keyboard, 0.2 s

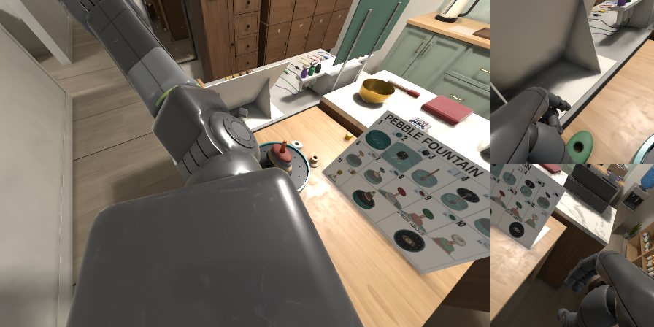R 427 301 -265, -8 99 12, 82 0 57, 30, tips 15 24 124, 24 69 125, 6 70 125, -10 40 66, -22 40 60. L -1 529 503, 48 88 0, 0 0 -100, 67, tips 16 10 123, 15 -101 125, 6 -43 74, -10 -41 66, -21 -39 59. Base. Head 75 56. Camera 604, 0 83 55, 100 0 0

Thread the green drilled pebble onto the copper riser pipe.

L> a1 f13 q6
